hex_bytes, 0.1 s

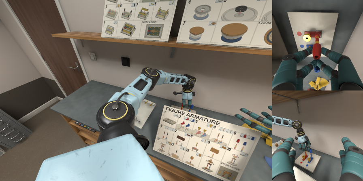R 512 318 246, -10 8 99, 100 0 10, 112, tips 19 -66 131, 19 66 131, -19 66 131, -19 -66 131. L 390 527 487, 25 97 -8, 34 -1 94, 12, tips 18 13 129, 19 -16 130, -19 -6 130, -19 3 130. Base. Head 72 38. Camera 655, 0 62 78, 100 0 0

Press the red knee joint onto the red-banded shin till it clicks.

8008008008008008000008008008008008008008008008008008008008037FE81D800800800FFF800800800800800800800800800800800800800800800800800
